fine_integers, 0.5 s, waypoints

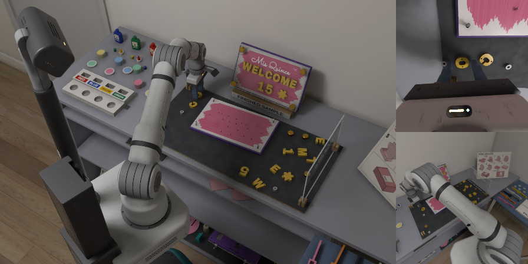R 605 403 35, 0 0 -100, -90 -45 0, 46. Base. Camera -319 -828 1487, 40 54 -74, 77 -63 -5
60519,40304,3459,-26676,16527,18,4633,0,0,0

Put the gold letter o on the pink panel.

60516,40316,2131,-26674,16526,20,2517,22,0,0
